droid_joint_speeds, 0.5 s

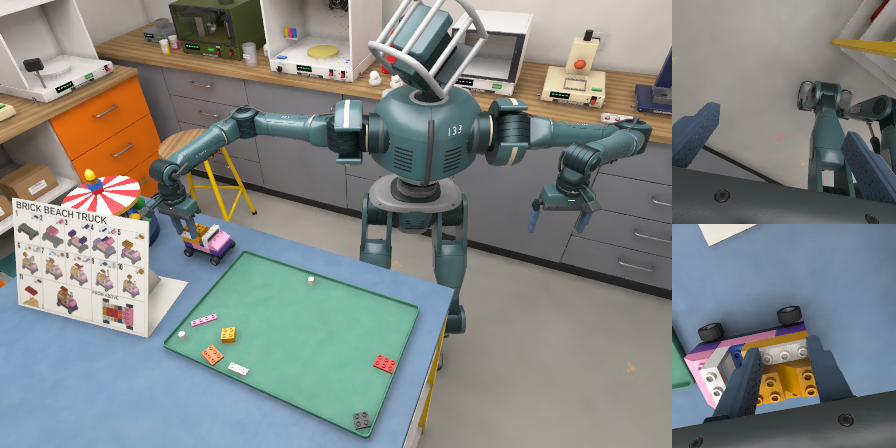R joints 92 109 -94 81 -90 88 -8, 227 -682 89, 1 0 -100, -34 -94 0, 40. L joints 133 96 -119 144 -81 102 -130, 248 330 146, 0 0 -100, 0 -100 0, 110. Torso joints 384. Base. Camera 1116 -137 906, -75 -9 -66, -8 100 -5

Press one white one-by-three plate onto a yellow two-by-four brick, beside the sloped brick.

[0.00, 0.02, 0.06, 0.04, -0.02, 0.05, 0.02, 0.50, 0.00, 0.03, 0.00, 0.00, -0.01, 0.01, -0.02, 0.00, 0.001, 0.000, 0.000, 0.000]
